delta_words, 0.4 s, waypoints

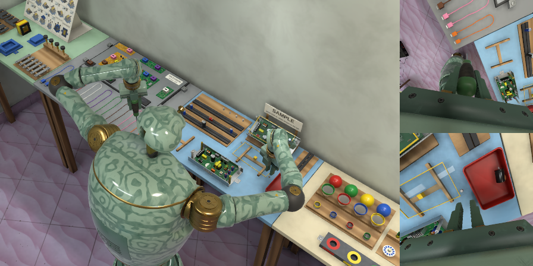R 338 1516 1146, 1 100 1, 59 0 -81, 16. L -243 1345 1348, 0 100 -1, 98 0 21, 29. Base. Camera 1602, 2 75 67, 100 -2 0

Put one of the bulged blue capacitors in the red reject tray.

R left 158 down 3 away 11 ccw 12 L right 0 close 10 B500500500
